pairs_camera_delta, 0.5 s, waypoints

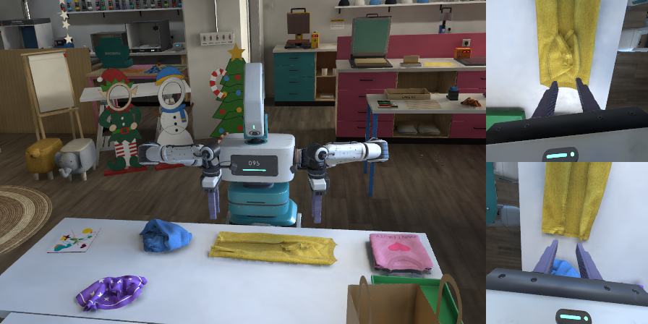R -112 201 1782, 4 93 36, -17 36 -92, 43. L 278 207 1715, 4 93 36, -1 -36 93, 43. Base. Camera 1725, -4 -93 -35

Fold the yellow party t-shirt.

R: position x=+0 y=+1 z=+0 rotation rx=-0.2 ry=+0.0 rz=+0.2 | L: rotation rx=-0.1 ry=+0.0 rz=+0.0 grip=+3 | base forward=+0 left=+0 turn_left=+0.0
